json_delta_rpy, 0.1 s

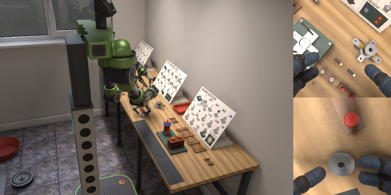R 366 286 16, -6 2 -100, 95 -30 -6, 39, tips 0 -29 129, 12 28 131, -12 27 130. L 456 456 225, 37 20 -91, 58 -81 6, 64, tips 0 41 145, 12 -40 147, -12 -40 146. Base. Camera -198 -1322 1074, 31 83 -47, 94 -34 3

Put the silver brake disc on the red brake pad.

{"right": {"position": {"x": 0.2, "y": 0.5, "z": -1.2}}, "left": {"grip": 0.51}}
